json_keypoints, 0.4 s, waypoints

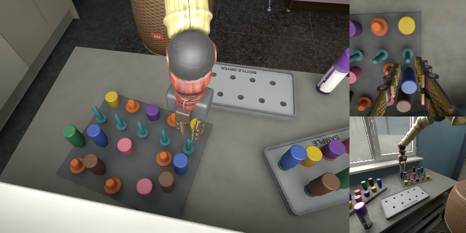R 668 318 159, 0 0 -100, 0 100 0, 29. Base. Camera 932 406 711, -46 -22 -86, -37 93 -4
{"arm": {"points": [667.5, 317.9, 279.2, 667.7, 293.1, 159.2, 667.4, 342.6, 159.1]}, "base": [0.0, 0.0, 0.000]}

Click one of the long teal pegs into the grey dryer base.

{"arm": {"points": [667.6, 317.5, 186.4, 668.3, 293.0, 66.3, 668.1, 342.4, 66.4]}, "base": [-0.2, 0.2, 0.000]}
